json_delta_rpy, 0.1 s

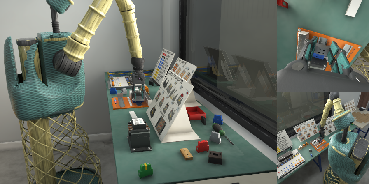R 496 -244 78, -1 0 -100, -96 28 1, 43. Base. Camera -171 -1756 565, 39 88 -27, 91 -41 -3

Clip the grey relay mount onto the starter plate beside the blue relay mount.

{"arm": {"position": {"x": 0.9, "y": 2.0, "z": -2.0}, "rotation": {"roll": -0.4, "pitch": -0.3, "yaw": 0.0}, "grip": 0.29}}
